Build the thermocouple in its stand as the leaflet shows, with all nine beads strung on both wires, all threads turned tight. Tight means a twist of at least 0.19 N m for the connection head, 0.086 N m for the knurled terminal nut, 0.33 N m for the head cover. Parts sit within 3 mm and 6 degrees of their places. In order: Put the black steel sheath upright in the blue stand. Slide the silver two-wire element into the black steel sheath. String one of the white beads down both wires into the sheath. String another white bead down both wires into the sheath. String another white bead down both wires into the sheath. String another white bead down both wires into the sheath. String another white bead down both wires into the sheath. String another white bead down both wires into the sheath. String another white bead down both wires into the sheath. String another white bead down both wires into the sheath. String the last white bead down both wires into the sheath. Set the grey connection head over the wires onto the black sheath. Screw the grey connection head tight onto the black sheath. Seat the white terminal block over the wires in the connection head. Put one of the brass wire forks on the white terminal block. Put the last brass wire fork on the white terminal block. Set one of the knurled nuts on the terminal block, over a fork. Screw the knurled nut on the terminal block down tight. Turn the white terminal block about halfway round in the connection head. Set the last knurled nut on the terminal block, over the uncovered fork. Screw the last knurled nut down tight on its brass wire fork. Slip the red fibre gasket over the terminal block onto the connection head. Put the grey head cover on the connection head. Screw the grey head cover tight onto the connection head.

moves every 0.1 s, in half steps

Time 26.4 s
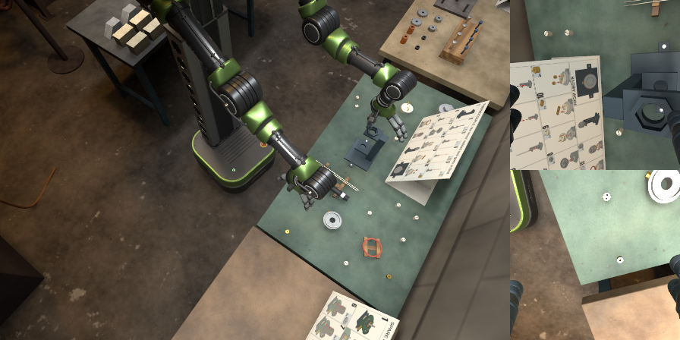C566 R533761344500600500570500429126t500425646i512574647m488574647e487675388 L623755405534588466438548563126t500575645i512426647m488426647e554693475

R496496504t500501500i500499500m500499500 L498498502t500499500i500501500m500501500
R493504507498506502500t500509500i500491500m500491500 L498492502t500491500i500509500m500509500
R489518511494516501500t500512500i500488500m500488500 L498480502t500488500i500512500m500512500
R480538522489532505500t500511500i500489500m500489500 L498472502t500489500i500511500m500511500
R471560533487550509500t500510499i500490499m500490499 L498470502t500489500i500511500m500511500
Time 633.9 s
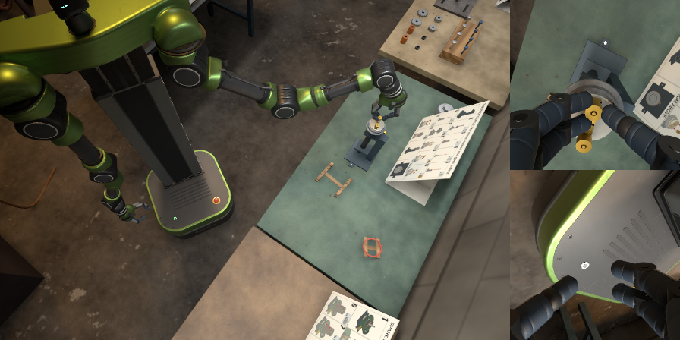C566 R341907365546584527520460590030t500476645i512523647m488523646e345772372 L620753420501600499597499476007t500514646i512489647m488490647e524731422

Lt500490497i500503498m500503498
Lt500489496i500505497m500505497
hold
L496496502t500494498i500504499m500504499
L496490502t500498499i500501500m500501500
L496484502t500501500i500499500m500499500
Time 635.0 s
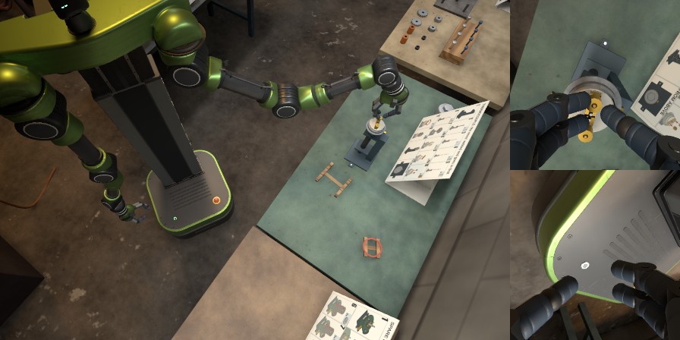C566 R341907365546584527520460590030t500476645i512523647m488523646e345772372 L620749420500600500597500476010t500515645i512487646m488487646e525730422

Li500497501
hold
hold
L498498502500506500500t500499500
L498500502498512500500t500500501
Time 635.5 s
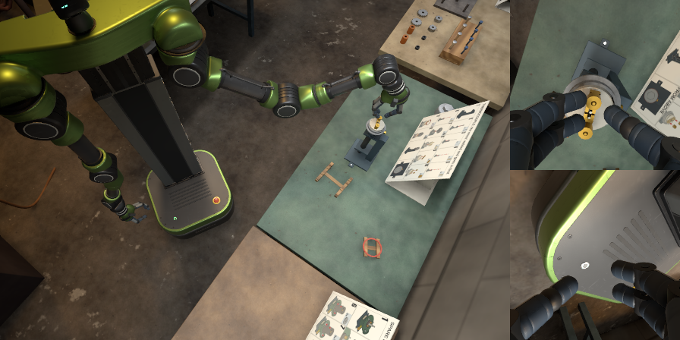C566 R341907365546584527520460590030t500476645i512523647m488523646e345772372 L620748420500600500597500474015t500516645i512484647m488484646e525729422

L498500502498512500500t500500501
L498502500t500501500
L498508500500504500500t500500499
L498514500
L498518500
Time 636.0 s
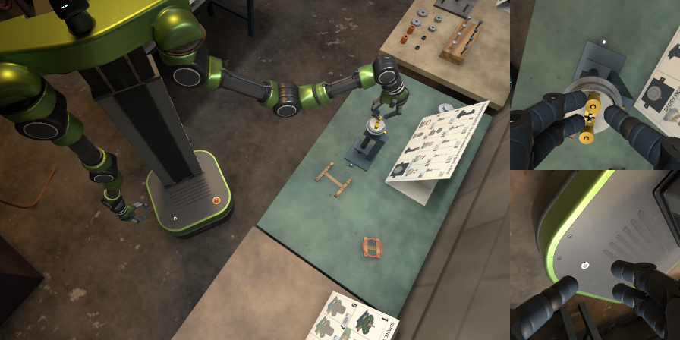C566 R341907365546584527520460590030t500476645i512523647m488523646e345772372 L620750420500600500595500469015t500517645i512484647m488484646e525729423

L498518500t500496501i500505500m500503501
L496514502m500504501
L496506502t500496500i500506500m500504500
Lt500494500i500506500m500506500
Lt500499500i500501500m500506500
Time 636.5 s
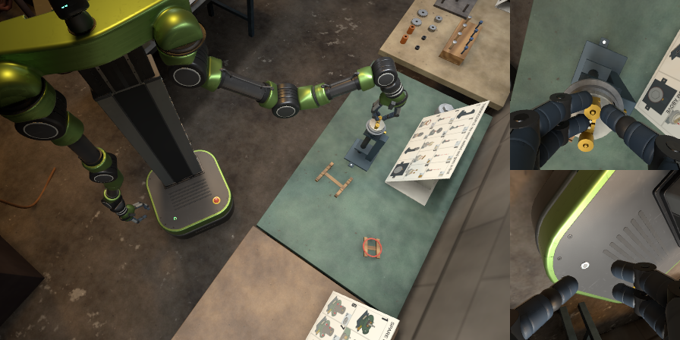C566 R341907365546584527520460590030t500476645i512523647m488523646e345772372 L620752420500600500595500469007t500513646i512489647m488489647e524730422

Lt500498499i500502499m500501499
Lt500491496i500507497m500505497
Lt500484492i500512495m500509495
Lt500485493
Lt500486493i500511495m500510496
L496500500500502500500t500488494i500508496
